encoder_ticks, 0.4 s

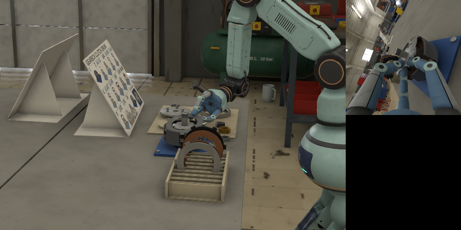R joints 39 42 127 91 84 4, 413 -53 98, 64 75 -20, -13 -15 -98, 7, tips 0 -5 145, 12 8 146, -12 8 146. Torso joints 271. Base. Camera 548 1740 644, -3 -96 -29, -100 3 1
2494,2529,3496,3084,3000,2097,7,0,-5,145,12,8,146,-12,8,146,271,0,0,2048

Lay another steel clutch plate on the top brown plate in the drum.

2505,2526,3497,3072,3003,2099,9,0,-7,145,14,10,146,-14,10,146,271,0,0,2048
